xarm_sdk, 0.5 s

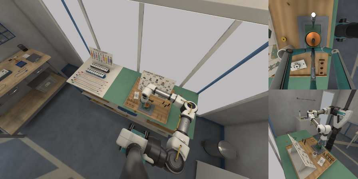R 415 76 104, -1 0 -100, -86 51 1, 8, tips 0 -12 199, 10 5 199, -7 4 199. Base. Camera 37 22 1137, 43 20 -88, 42 -91 0
arm.set_servo_cartesian([414.7, 75.9, 104.3, 179.6, 0.0, -120.4])
arm.set_gripper_position(40)
arm.move_thumb(0.0, -12.2, 198.8)
arm.move_index(9.9, 4.7, 198.8)
arm.move_middle(-7.3, 3.8, 199.2)
base.move(0.0, 0.0, 0.0)

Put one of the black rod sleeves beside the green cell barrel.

arm.set_servo_cartesian([414.4, 75.7, 104.4, 179.6, 0.0, -120.4])
arm.set_gripper_position(87)
arm.move_thumb(0.0, -15.1, 199.2)
arm.move_index(13.0, 7.4, 199.3)
arm.move_middle(-14.0, 7.9, 199.7)
